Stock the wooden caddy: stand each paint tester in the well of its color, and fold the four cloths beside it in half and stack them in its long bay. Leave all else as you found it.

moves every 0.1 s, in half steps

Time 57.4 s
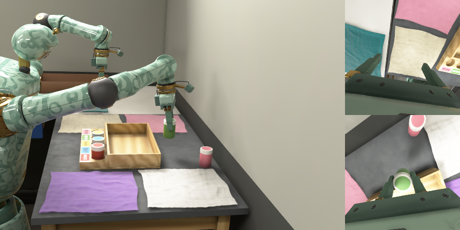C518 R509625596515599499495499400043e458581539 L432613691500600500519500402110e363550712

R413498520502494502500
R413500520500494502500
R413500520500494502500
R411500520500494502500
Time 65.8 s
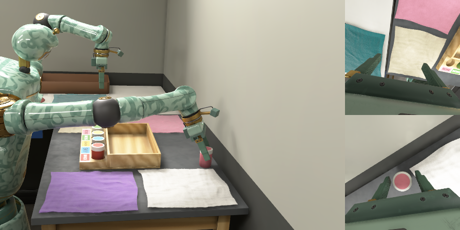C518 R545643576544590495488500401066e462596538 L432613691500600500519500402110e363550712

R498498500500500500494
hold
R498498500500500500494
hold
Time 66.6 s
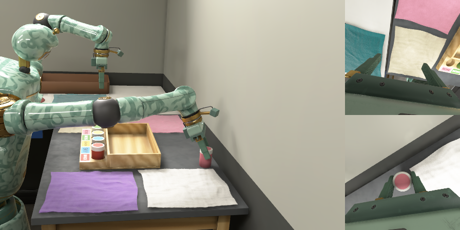C518 R545643576544590495488500401043e462596537 L432613691500600500519500402110e363550712

R498498500500500500494
hold
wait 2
R498488500
R498476500
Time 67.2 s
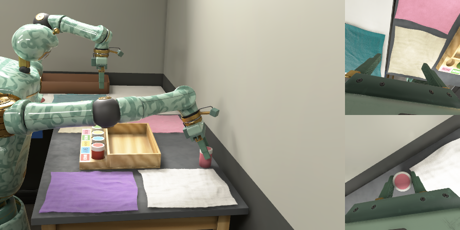C518 R545643576544590495488500401043e462595537 L432613691500600500519500402110e363550712

R492460500
R484450497e497480486
R472442493
R458438494
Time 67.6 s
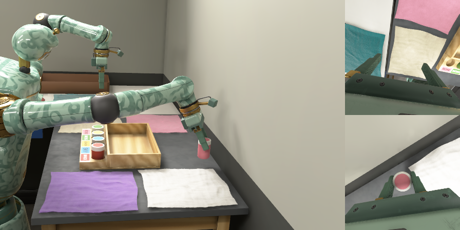C518 R542633575544590495488500401043e461591534 L432613691500600500519500402110e363550712

R444448503500498502500
R431464517
R424482533500496502500
R420492540500494500500
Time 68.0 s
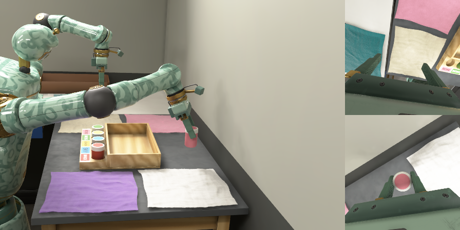C518 R531625577544590495489500401043e458584526 L432613691500600500519500402110e363550712

R418498544502494500500
R418500544502494502500
R418500544500494502500
R416498546500494502500
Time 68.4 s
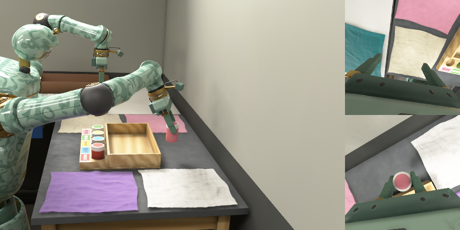C518 R512625587545589497494500400043e457582524 L432613691500600500519500402110e363550712

R416498546500494502500
R416500546500494502500
R416500546500494502500e501496516
R416500546502494502500
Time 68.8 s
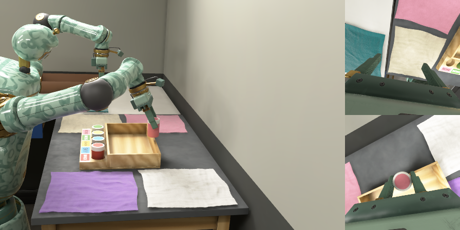C518 R495624597544590499498500400043e457579526 L432613691500600500519500402110e363550712

R418500544502494500500
R418498544500494500500
R418498544500492502500
R418498546500492502500
